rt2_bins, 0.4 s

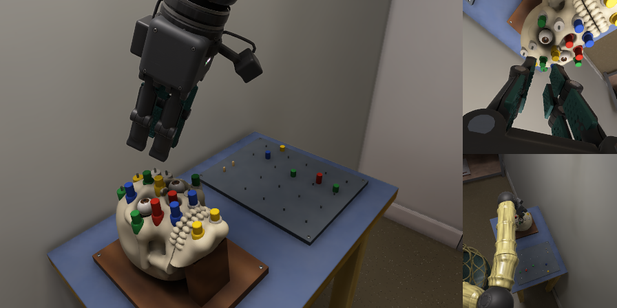R 595 125 216, 31 29 -90, -67 74 0, 22. Camera 240 244 414, 71 -46 -54, -57 -82 -5

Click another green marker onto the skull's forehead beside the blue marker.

0 140 62 113 128 128 128 202
